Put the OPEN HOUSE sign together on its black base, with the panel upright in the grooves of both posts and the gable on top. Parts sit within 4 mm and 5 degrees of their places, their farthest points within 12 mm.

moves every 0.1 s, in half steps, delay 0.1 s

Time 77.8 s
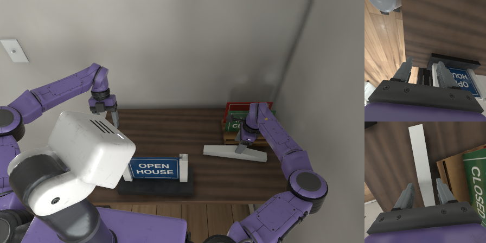C549 R557725403481598502516501599055e577656320 L421696411504594466600496500060e371636362

R491554503
R491548503
R491542503
R492536500
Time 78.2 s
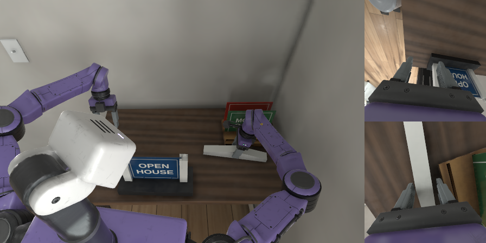C549 R555734404481598502516501599055e575660321 L421696411504594466600496500060e371636362

R496524498
hold
hold
hold
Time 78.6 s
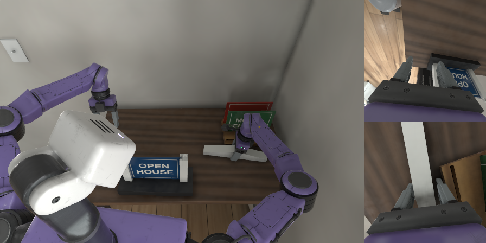C549 R555737403481598502516501599055e575661322 L421696411504594466600496500060e371636362

hold
R500500500500500500460
R500500500500500500460
R500500500500500500460
hold
